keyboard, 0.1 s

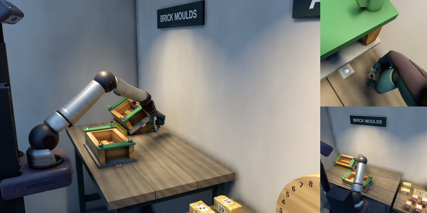R -35 530 1756, 0 100 0, 63 0 77, 7, tips 15 31 124, 16 63 125, 7 44 67, -10 40 60, -21 41 54. Base. Camera 575, 0 22 98, 100 2 0

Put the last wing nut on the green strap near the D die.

> a21 r16 s8 e1 x7
